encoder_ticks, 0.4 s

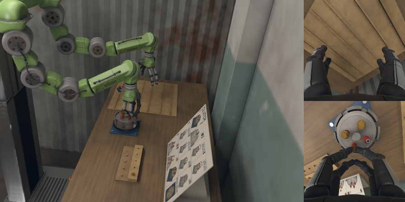R joints -20 14 33 68 119 143 79, 559 -44 101, 9 -4 -100, 47 88 0, 5, tips 18 -11 146, 18 10 147, -18 5 146, -18 -6 146. L joints 16 19 51 35 50 -134 -11, 593 342 121, 0 0 -100, -71 71 0, 126, tips 18 76 146, 18 -76 146, -18 -71 147, -18 72 147. Torso joints 780. Base. Camera 716 -1354 975, -4 86 -51, 99 9 8
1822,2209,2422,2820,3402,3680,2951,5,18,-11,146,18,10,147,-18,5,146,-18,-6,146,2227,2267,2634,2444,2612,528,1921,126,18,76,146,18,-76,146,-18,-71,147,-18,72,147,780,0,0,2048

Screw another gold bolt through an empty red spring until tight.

1819,2235,2382,2834,3317,3760,3261,0,18,6,137,18,-19,131,-18,-19,131,-18,19,132,2227,2267,2634,2444,2612,528,1921,126,18,76,146,18,-76,146,-18,-71,147,-18,72,147,780,0,0,2048
